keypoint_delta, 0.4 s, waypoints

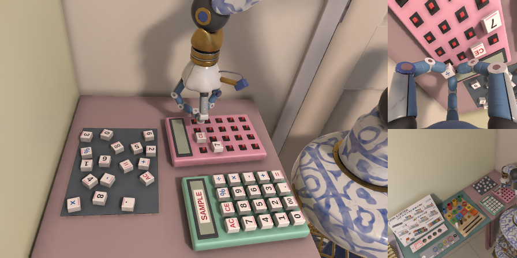R 56 445 549, 1 100 0, -77 1 -64, 23, tips 0 -21 133, 16 9 132, -17 10 133. Base. Camera 505, 7 67 74, 99 -11 0

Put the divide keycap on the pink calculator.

R500503500497501497503501503t500502499i500500500m501498499 B500500500
